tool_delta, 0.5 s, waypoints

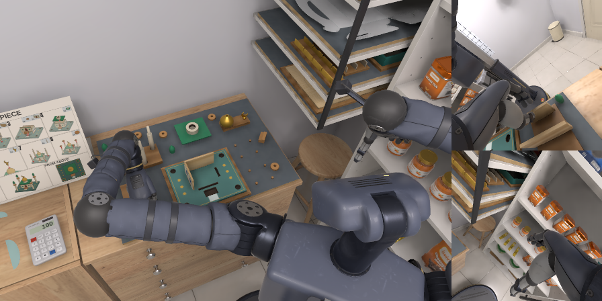R 368 633 512, 0 100 0, 79 0 62, 96, tips 15 -12 123, 21 106 124, 4 106 125, -13 107 122, -28 104 102. L -242 967 513, 3 100 -8, -39 9 92, 16, tips 15 -31 125, 24 -63 125, 6 -62 125, -10 -40 66, -21 -39 59. Base. Camera 1077, 2 79 61, 100 -2 0

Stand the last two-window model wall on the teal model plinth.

L500503533t500500500i500499500r500500500l500500499 B500500500
